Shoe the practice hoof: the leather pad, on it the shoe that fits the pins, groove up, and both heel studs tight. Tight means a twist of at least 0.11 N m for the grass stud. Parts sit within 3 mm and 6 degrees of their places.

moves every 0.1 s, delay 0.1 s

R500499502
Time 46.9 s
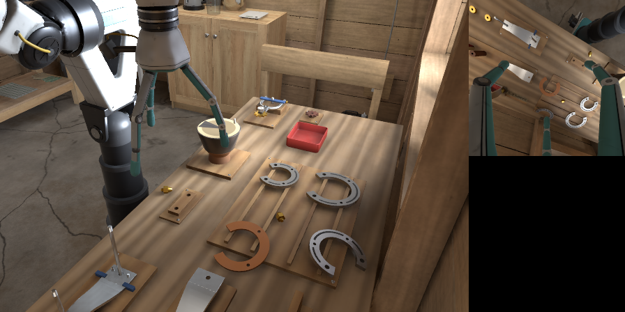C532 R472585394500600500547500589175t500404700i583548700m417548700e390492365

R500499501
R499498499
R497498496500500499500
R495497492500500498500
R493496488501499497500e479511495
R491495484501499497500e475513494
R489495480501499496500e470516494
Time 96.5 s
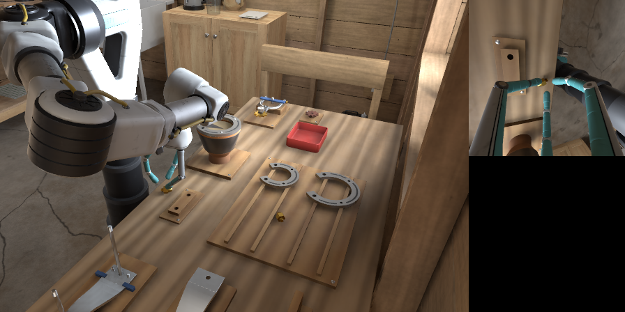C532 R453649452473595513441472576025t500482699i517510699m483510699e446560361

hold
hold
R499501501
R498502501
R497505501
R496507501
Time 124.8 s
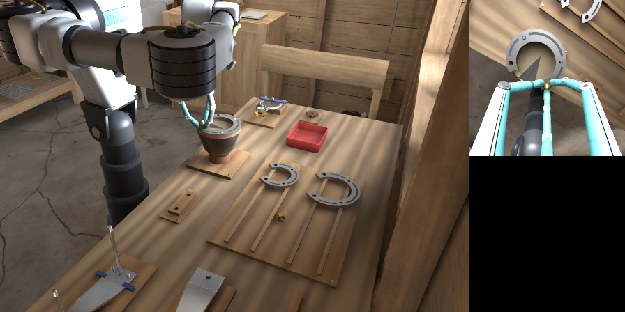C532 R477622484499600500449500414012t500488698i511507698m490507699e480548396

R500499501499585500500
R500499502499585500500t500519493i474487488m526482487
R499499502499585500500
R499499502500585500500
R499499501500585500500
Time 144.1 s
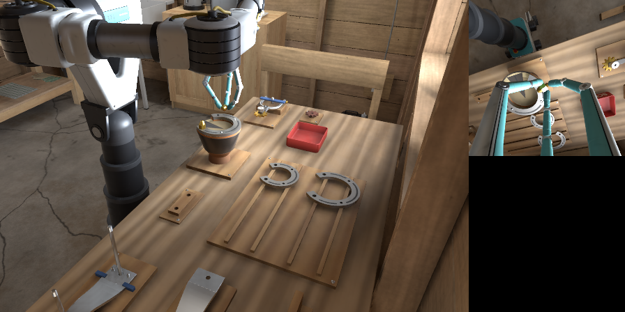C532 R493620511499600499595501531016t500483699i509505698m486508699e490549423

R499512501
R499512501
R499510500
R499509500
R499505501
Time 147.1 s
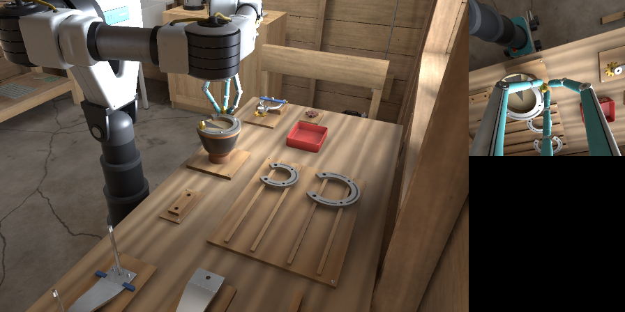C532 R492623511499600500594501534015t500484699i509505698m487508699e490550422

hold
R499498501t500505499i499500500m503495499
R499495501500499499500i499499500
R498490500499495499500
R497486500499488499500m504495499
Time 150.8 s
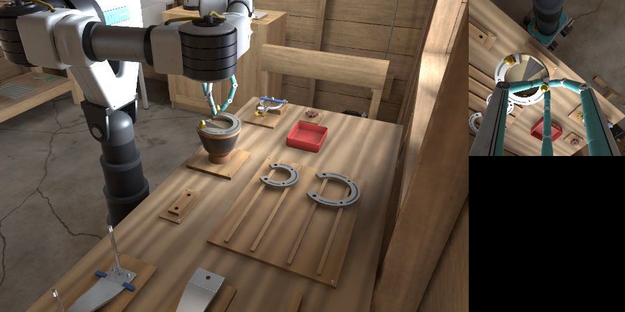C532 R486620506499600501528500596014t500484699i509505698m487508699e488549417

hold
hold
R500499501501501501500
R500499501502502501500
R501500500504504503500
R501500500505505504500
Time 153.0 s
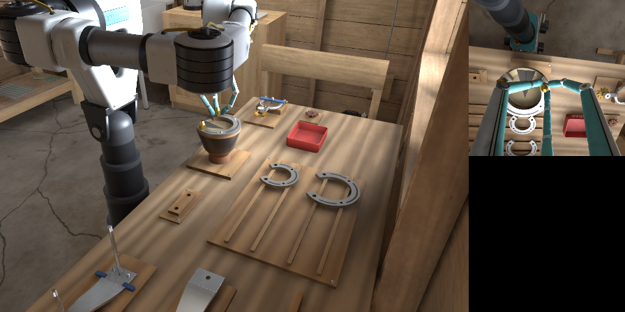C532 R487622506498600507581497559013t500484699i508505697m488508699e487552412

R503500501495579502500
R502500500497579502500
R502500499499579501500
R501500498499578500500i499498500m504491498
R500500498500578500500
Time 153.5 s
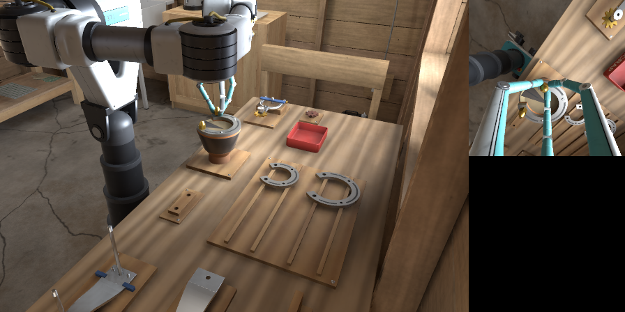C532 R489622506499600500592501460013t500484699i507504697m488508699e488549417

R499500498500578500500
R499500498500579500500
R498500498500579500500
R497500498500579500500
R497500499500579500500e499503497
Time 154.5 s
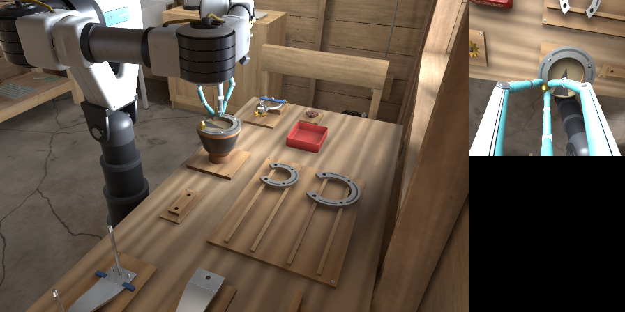C532 R487622503500600501420501439013t500484699i508504697m488508699e487549414

R496500503499579500500
R497500504500579500500
R497500504500579500500
R498500504500579500500
R498500505500579500500e501504504
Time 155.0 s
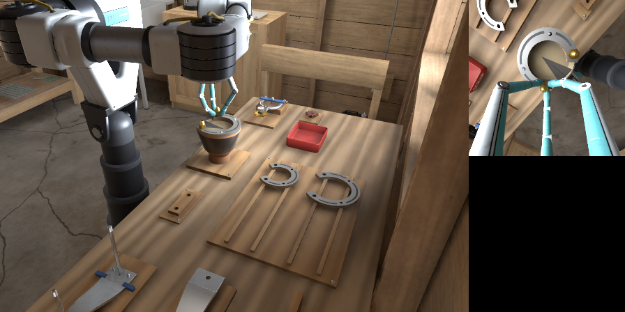C532 R486622504501600500407500538013t500484699i508504697m488508699e488549415

R499500505500579500500
R500500505500575500500t500505498i499499499m503493498e501512505
R499500506500555500500t500502500i500499500m501498500e499547507
R500499504500535500500t500499500i501500500m499500500e493587513
R500500502500518500500t500499500i501501500m499500500e489591514
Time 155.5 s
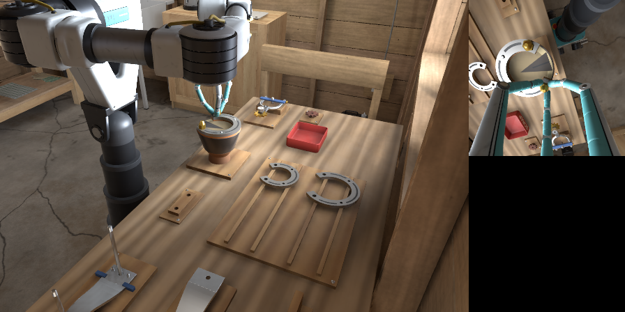C532 R486622505500600500481500598014t500484699i508504697m487508699e488552417

R500500500500509500500t500499500i502502500m498501500
Rt500499500m498501500
Ri502501500
Rm498500500
Rt500501500m499500500
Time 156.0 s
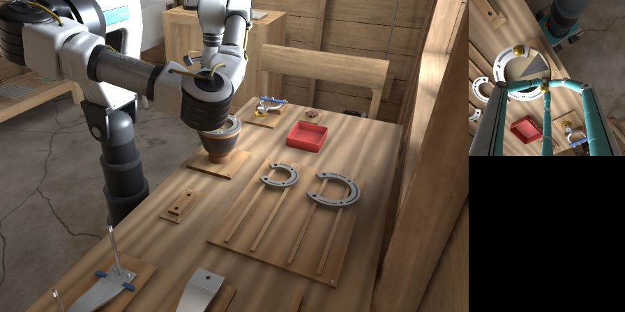C532 R486622505500600500497500600019t500481699i510506697m485510699e486575420

hold
R500499501500482500500e504477493
R500499499500458500500e508445487
R502499498500436500500i503501501e507441485
R502499498500424500500t500499500i503502501
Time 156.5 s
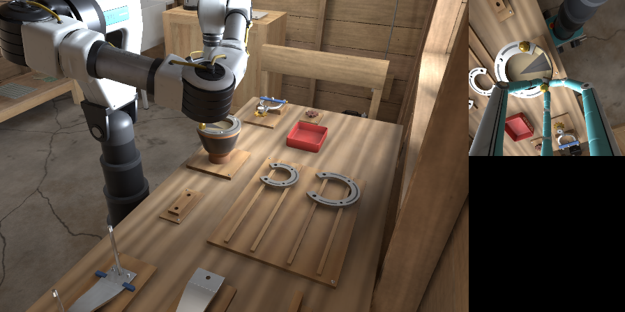C532 R486622505500600500474500597020t500482699i511506697m484510699e487570419

R503499499500419501500
R503499501500417500500
R502498501500416500500i502501501
R501499502500416500500m499500500
R500499501500416500500i502501501
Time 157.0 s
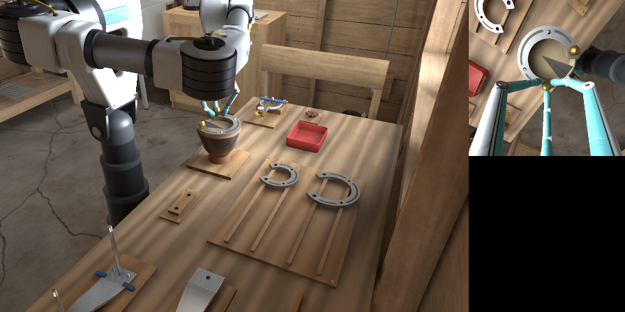C532 R487622505500600500403500524023t500481699i514508699m484510699e488557416

R500499501500416500500i502501500
R499499501500416500500t500499500
R499499501500416500500i501501500
R499499501500416500500
R500499501500416500500
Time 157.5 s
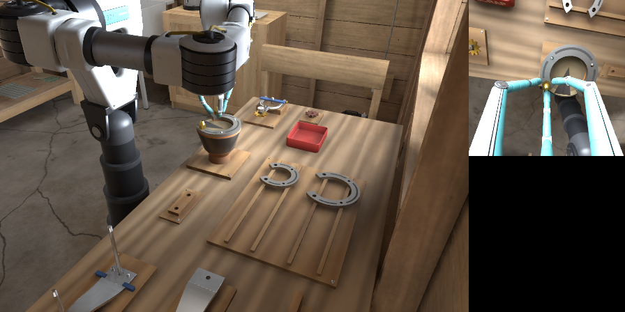C532 R487622505500600500436500423026t500480699i516510699m483510699e488555416

R500498501500416500500
R500498501500416500500e500500499
R500499502500416500500
R499499502500416500500
R499499502500416500500
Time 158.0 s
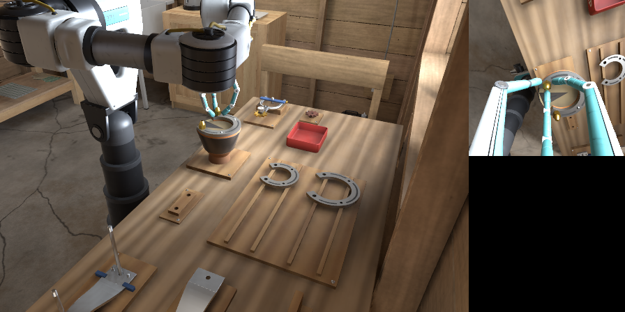C532 R487622505500600500540500409026t500480699i517510699m483510699e488553416

R499499501500416500500
R499499501500416500500
R500499501500416500500
R500499501500416500500
R500499502500416500500
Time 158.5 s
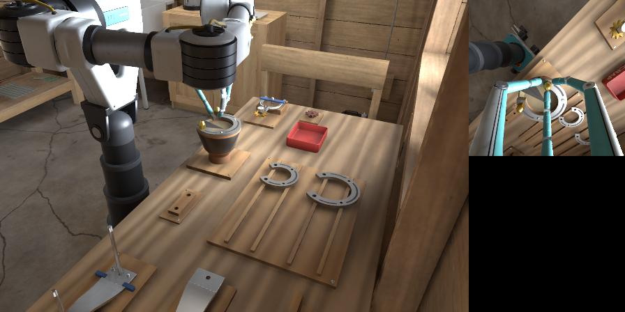C532 R487622505500600500600500496026t500480699i517510699m483510699e488552416

R500499502500416500500
R500499501500416500500t500501500m501499500
R499499501499428500500t500505500i497498500m504497500
R499499501499444500500
R499499501499465500500t500505500i497498500m504497500
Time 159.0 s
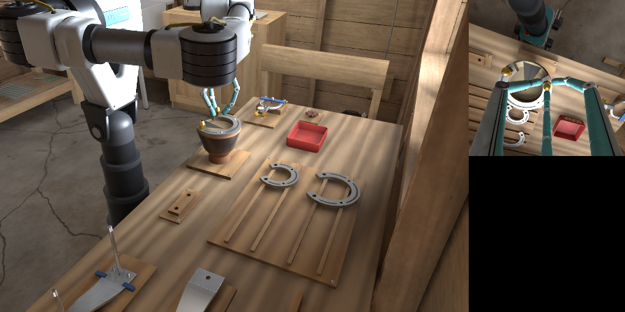C532 R487621505500600500552500585021t500484699i515509699m486508700e488551416

Rt500504500i497498500m504498500
R499499501500492500500i497498500m501500500
Rt500504499i495497499m506497498
Rt500510496i487492495m515492494
R500500502t500515494i482489492m521488491
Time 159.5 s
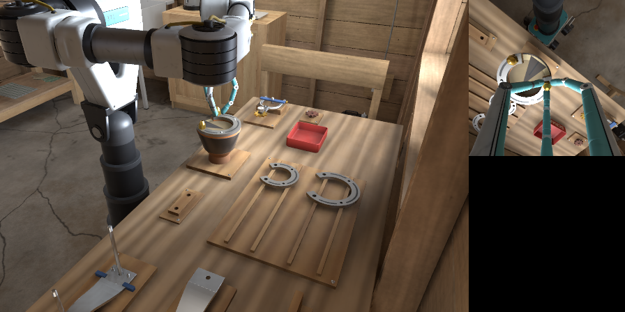C532 R487621505500600500531500595014t500488699i512507699m487507700e488551416

R500500502500501500500
R500499502500518500500
R499499502500542500500
R499499502500565500500e500505500
R499499502500577500500i482491492
R499499501500582500500
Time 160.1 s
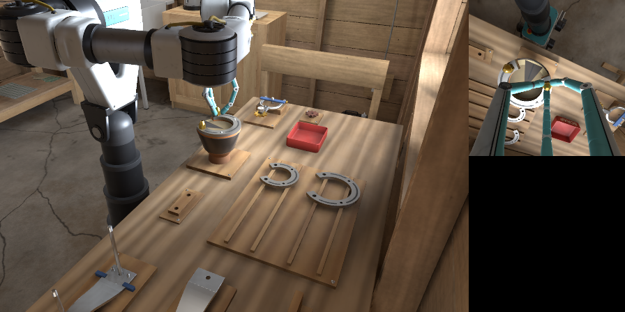C532 R487621505500600500560500580013t500488699i512506699m488507699e488551416

R500499501500584500500t500515494i480489491m522487490
R500499501500584500500t500517493i478488489m524486488
R500499501500585500500t500519492i475486488m527484487
R500499501500585500500i474486488
R500499501500585500500e499503499
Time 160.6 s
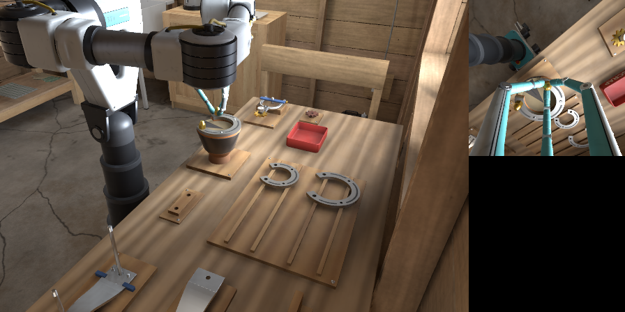C532 R487622505499600500599501483012t500488698i512506699m489506699e488552416

R500499501500585500500
R499499500500585500500
R499499500500585500500
R499499500499584500500e500504500
R499499501499584500500
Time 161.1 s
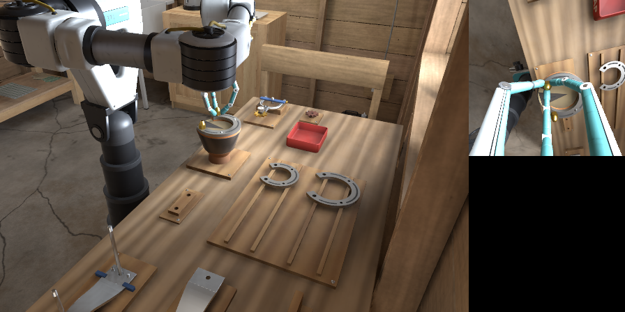C532 R487622505500600501527501404012t500488698i511506699m489506699e488553416

R499499501499584500500
R499499501500585499500
R499499501500585499500
R499499501500585500500e499506500
R499499501500585500500
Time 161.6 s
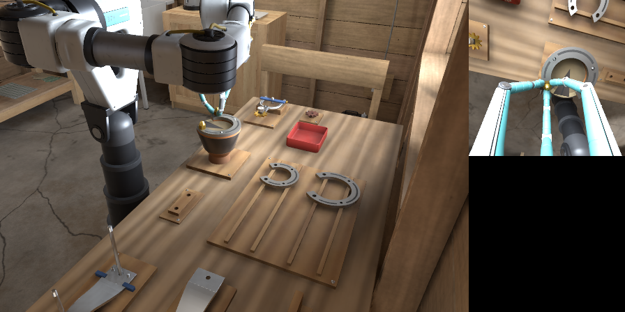C532 R487622505500600500426500433012t500488698i511506699m489506699e488554416

R499499501500585500500
R500499502500585500500
R499499502500584500500
R499499502500584500500
R499499501500584500500
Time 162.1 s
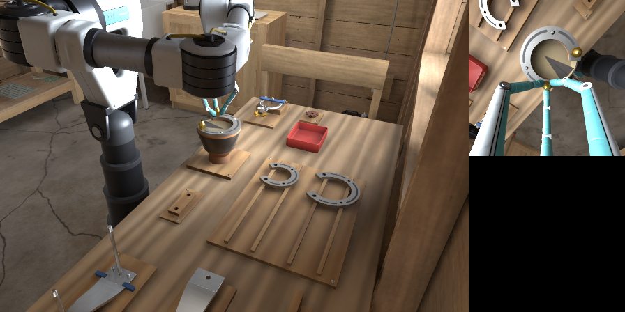C532 R487622505500600500408500538012t500488698i511506699m489506699e488556416

R499499501500584500500t500517494i476488489m524485489e499510501
R499499501500568500500t500508498i489495496m511493496
R500499502500546500500t500499500i501500500m500501500
R500499502499524500500m499501500
Rt500499500i501501500m499501500
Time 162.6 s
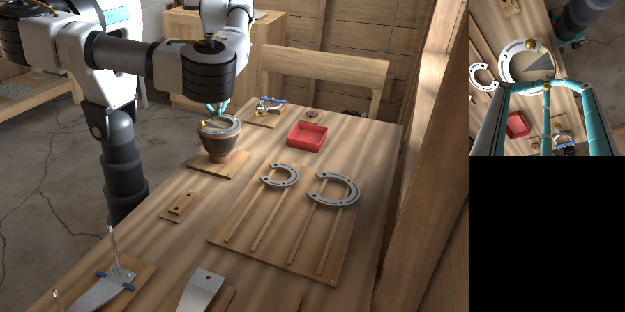C532 R487622505500600500481500598014t500487699i512507699m488507699e488559417

Rt500499500i501502500m498500500
R499499501500501500500t500498500i502502500m498501500
Rt500498500
Ri501500500
Rt500498500i501500500m498501500
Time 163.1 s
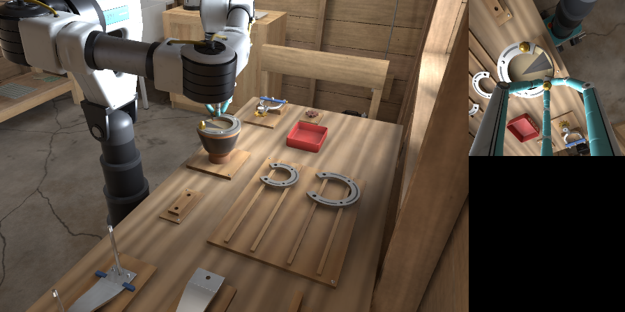C532 R487622505500600500490500599021t500484699i515509699m485508700e488559417

R500500501500483500500t500498500i501501500
R500500501500459500500t500498500
R500499501500437500500
R500499501500424500500t500499501
R499499502500419500500
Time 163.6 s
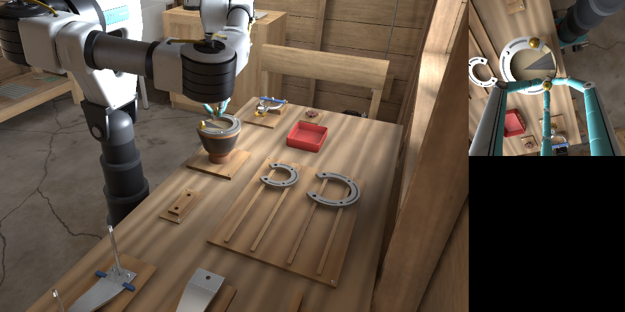C532 R487622505500600500459500591025t500482699i517510699m484509700e488558417

R499499502500417500500
R499499502500417500500
R499499501500417500500
R499499501500417500500
R500500501500416500500
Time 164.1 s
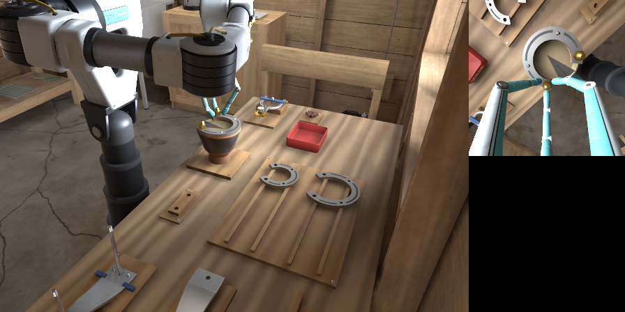C532 R487622505500600500400500507025t500481700i517510699m483509700e488556416

R500499501500416499500
R500499501500416499500
R500499501500417500500e500498499
R499499501500417500500
R500500501500417500500
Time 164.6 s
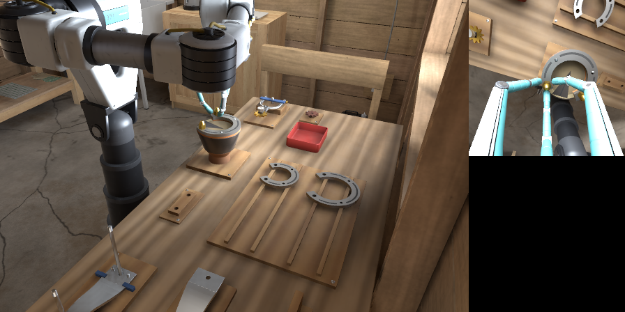C532 R487622505500600500449500414025t500481700i517510699m483509700e488553416

R500499501500417500500
R499499501500417500500
R499499502500417500500
R499499502500416500500
R500499502500416500500
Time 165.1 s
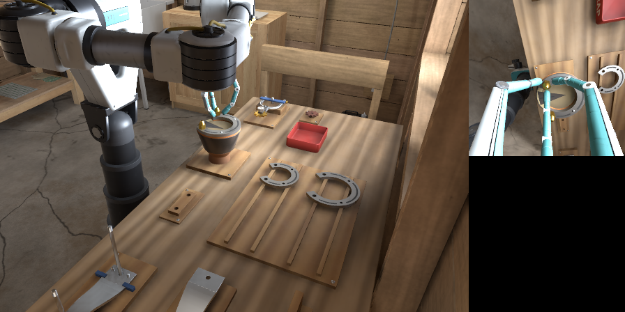C532 R487621505500600500554501416025t500481700i517510699m483509700e488553416

R500499501500416500500
R500500501500417500500
R500500501499417500500
R499500501499417500500
R499499501499417500500
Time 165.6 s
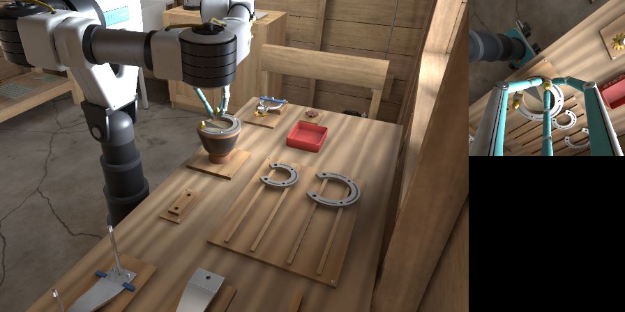C532 R487622505500600500599500510025t500481700i517510699m483509700e488551416

R499499501500417500500t500502500m501499500
R499499501500428500500t500506500i496498501m505497500
R500499501500445500500
R500499502500465500500t500505500i496498500m505498500
Rt500503499i497498499m502499499
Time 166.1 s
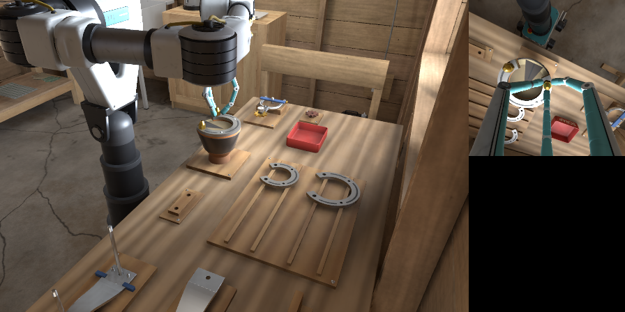C532 R487621505500600500544500590018t500485700i514508700m487507700e488550416

Rt500511496i487492495m512493495
Rt500519492i478486490m522488490
Rt500523491i473483487m527485487
R499499501
R499499501500501500500
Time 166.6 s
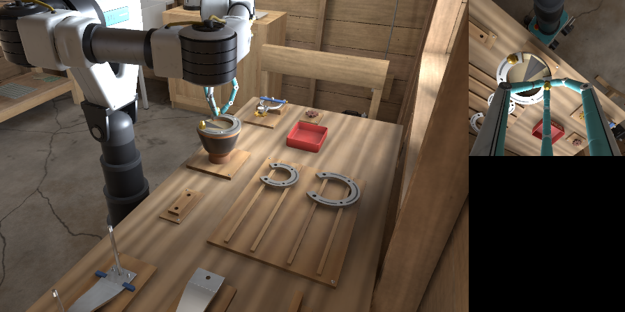C532 R488622505500600500529500596013t500488699i512508699m489506699e488550416

R499499501500518500500e499504499
R499499502500542500500
R499499502500564500500
R499499502500577500500
R499499502500582500500i471487487m523483488
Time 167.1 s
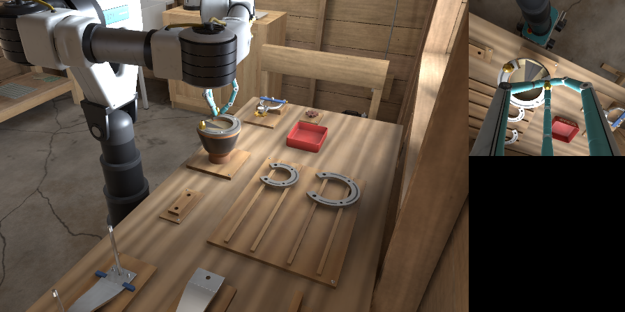C532 R487622505500600500558500581012t500488699i513505699m491507699e488551416

R500499502500584500500
R500499502500584500500
R500499502500584500500
R499499502500585500500
R500499501500585500500t500521492i471488487m523482488
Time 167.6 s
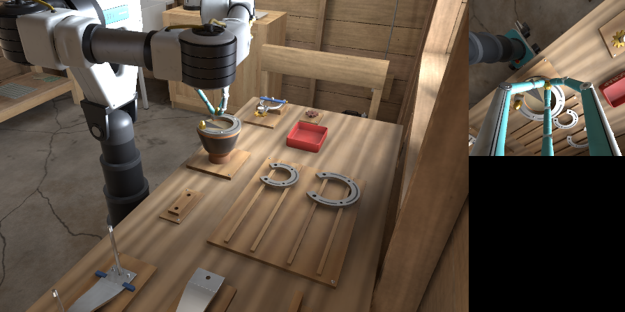C532 R487622505500600500599500485012t500488699i513506699m491507699e488552416

R500499501500585500500
R500499501500585500500
R500499501500585500500
R500499501500585500500
R500499500500584500500e500505500
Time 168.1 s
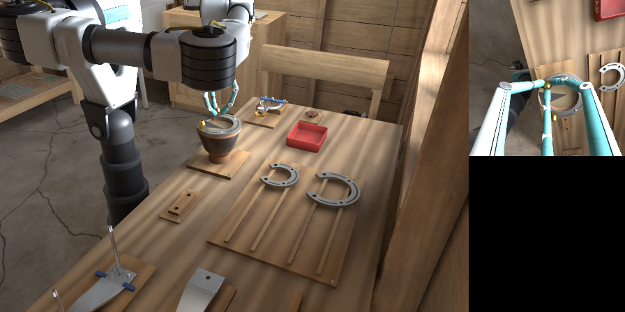C532 R487622505500600501530501404012t500488699i513506699m490507699e488553416

R500499500500584500500i471488487m522481488
R500499500499585500500
R500499500499585500500
R499499501500585500500
R499499501500585500500i474486487m525484487
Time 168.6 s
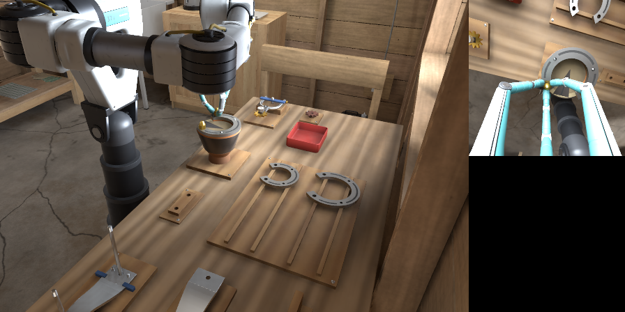C532 R487622505500600500427500432012t500488699i511508699m488505699e488554416

R499499501500584500500e499508499
R499499502500584500500
R499499502500584500500
R499499502500585500500
R499499501500585500500
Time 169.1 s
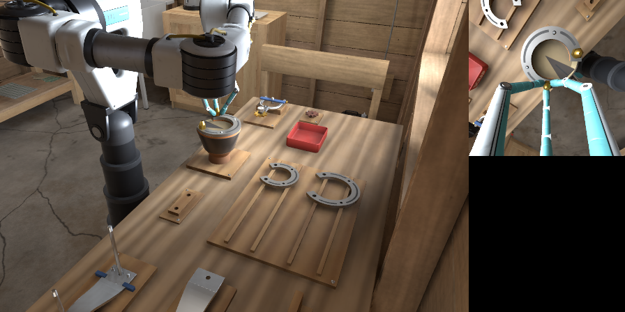C532 R488622505500600500407500536012t500488699i511508699m489505699e488557416

R499499501500584500500t500519493i477486489m523486489
R499499502500568500500t500508497i489494496m511493496
R499499502500546500500t500499500i500501500m499500500
R499499502500524500500t500499500i500501500m499500500
Rt500499500i501501500m498501500
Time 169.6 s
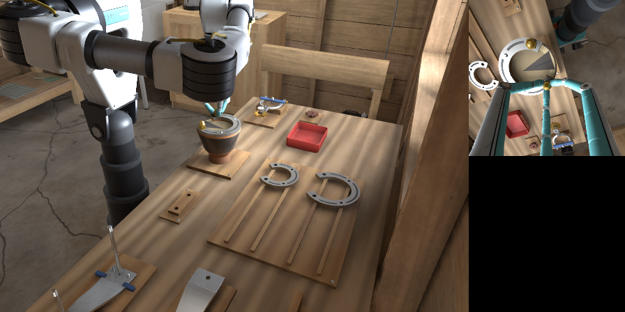C532 R487622505500600500479500598014t500487699i512508699m488506699e488558417

R500499501t500499500i501501500m498501500
Rt500497500i503502500m497501500
Ri502502500
hold
Rt500499500i501500500m499501500
R499499501499483500500t500499500m499502500
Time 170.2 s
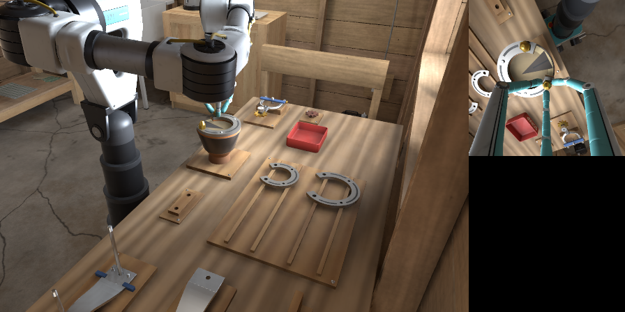C532 R487622505500600500488500599023t500482699i515510699m484508699e488558417

R499499501499459500500t500499500i501499500
R499499501500437500500t500499500
R499500502500424500500i501500500
R500500501500420500500
R499499501500418500500
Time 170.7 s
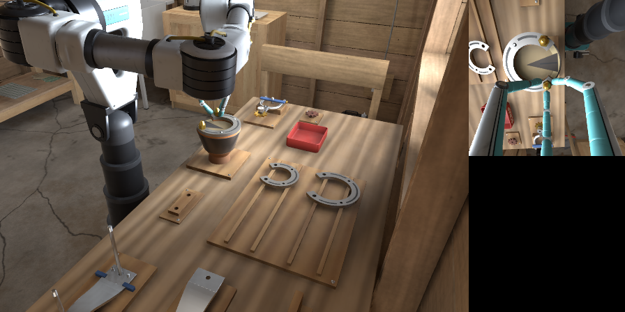C532 R487622505500600500440500580025t500481699i516510699m483509699e488557416

R499499501500417500500
R499499501500417500500
R500499501500417500500e500498500
R500499501500417500500
R500499501500417500500
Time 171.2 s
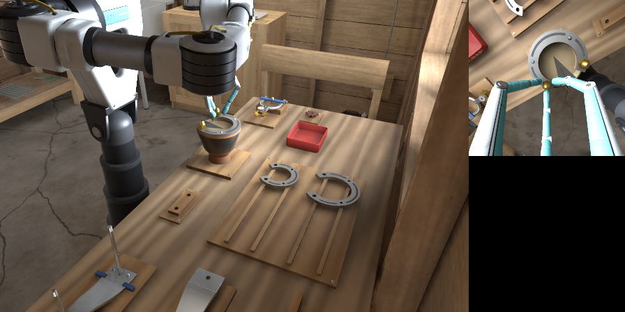C532 R487622505500600500401500484026t500481699i517510699m483510699e488555416

R500499501500417500500
R499499501500417500500
R499500502500417500500
R499499502500417500500
R500499502500417500500
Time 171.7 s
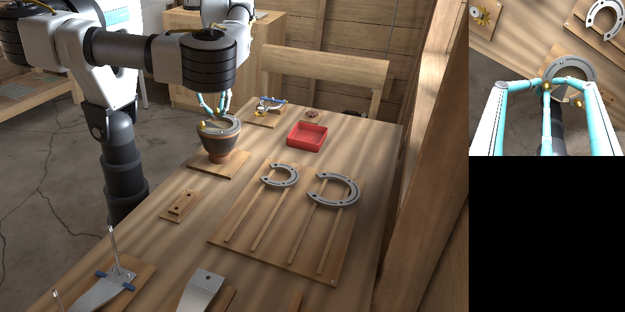C532 R487622505500600500470500405026t500481699i517510699m483510699e488554416

R500499501500417500500
R500500501500417500500
R499500501500417500500
R499499501500417500500
R499499501500417500500
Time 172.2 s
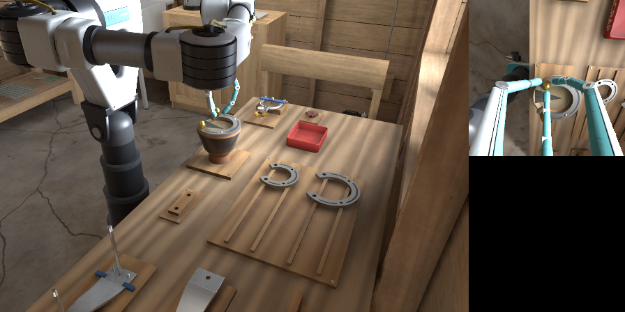C532 R487622505500600500571500430026t500481699i517510699m483510699e488552416

R500499502500417500500
R500499502500417500500
R500499502500417500500
R499499501500417500500
R499500501500417500500t500501500i499499500m501500500
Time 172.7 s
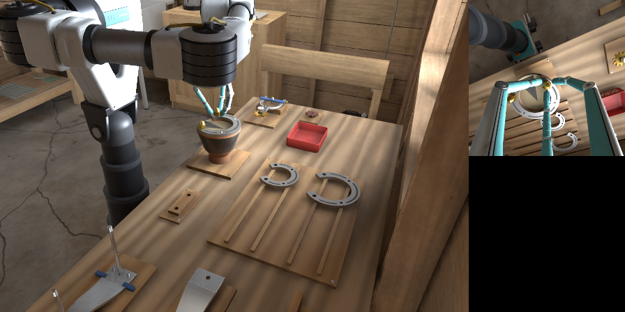C532 R487621505500600500595500532026t500481699i517510699m483510699e488551416

R499500501500428500500t500505500i496497500m504498500
R500500501499445500500
R500499501499466500500t500505500i496498500m504498500
R500499501499482500500t500499500i499500500m504498500
Rt500506498i492495497m507496498
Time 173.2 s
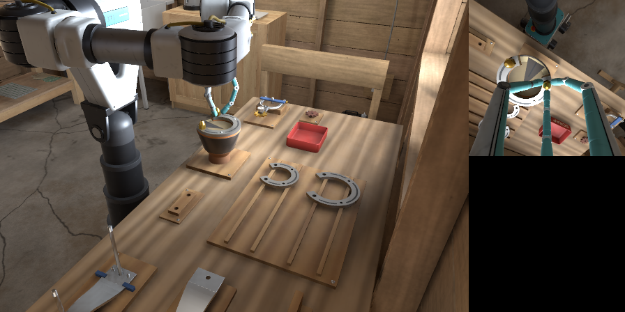C532 R487621505500600500536500593018t500485700i514508700m487508699e488551416

Rt500513495i483489493m515491494
Rt500520492i475485488m523487488
Ri475485489m523486489
hold
Rt500513496i481489492m517490493
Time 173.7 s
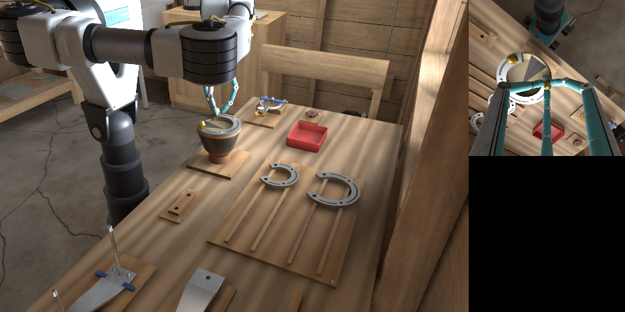C532 R487622505500600499529501596013t500488698i512508699m489506699e488550416

Rt500512496
R499498502
hold
hold
R499498502500524500500
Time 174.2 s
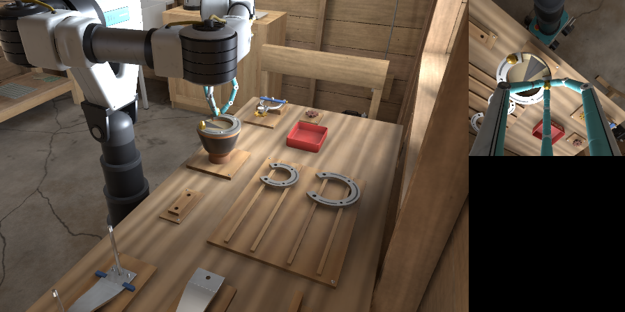C532 R487622505500600499529501596013t500487698i512508699m489506699e488550417

R499498501500547500500e499504497
R499498501500568500500
R499498501500576500500
R500499502500579500500
R500499502500580499500
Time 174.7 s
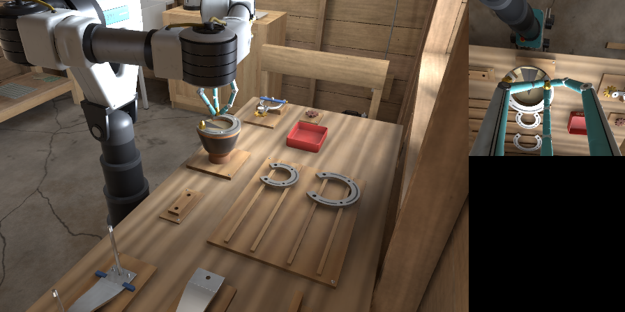C532 R487621505499600500583501556013t500487698i512508699m489506699e488551416

R500499502500581499500t500514495i480488491m519490491
R499499501500581499500
R499499501500581500500t500516494i478486490m522489490
R499499501500581500500t500518493i475485488m525488488
R499499501500581500500t500519493i474484487m526487488
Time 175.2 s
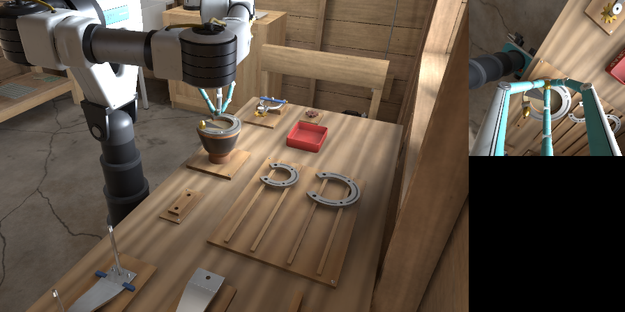C532 R487621505500600500589500455013t500488698i512508699m489506699e488552416

R500498501500581500500
R500498501500581500500i473484487e500505499
R500499501500581500500
R500499501500581500500t500515495i477487490m522489491
R500499501500581500500t500518493i475485488m524487488
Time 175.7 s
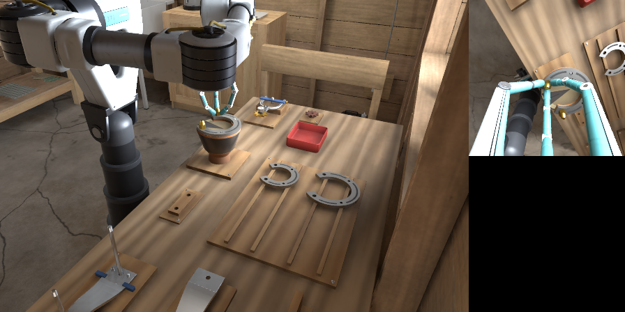C532 R487622505500600501503501400013t500488698i512508699m489506699e488553416

R499499501500581500500t500519493i474484487m526487488
R499499501500581500500
R499499501499581500500e500503502
R499499501499578500500
R499499501499566500500
